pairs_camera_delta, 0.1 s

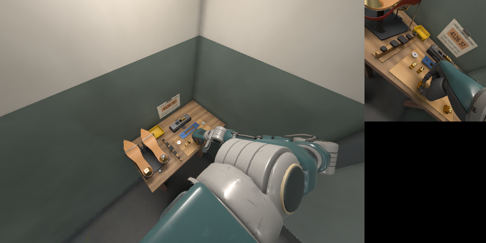R 97 135 804, 0 57 82, -77 -52 36, 4, tips 15 32 124, 16 58 125, 7 44 68, -10 40 61, -21 40 55. Base. Head -42 55. Camera 1582, 0 -57 -82

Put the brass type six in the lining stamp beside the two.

position x=-7 y=-21 z=-18 rotation rx=+0.0 ry=+0.1 rz=+0.2 grip=-4 thumb thumb_x=+1 thumb_y=+11 thumb_z=-3 index index_x=+1 index_y=-10 index_z=-3 middle middle_x=+0 middle_y=+0 middle_z=-2 ring ring_x=+0 ring_y=+0 ring_z=-2 little little_x=+0 little_y=+0 little_z=-1
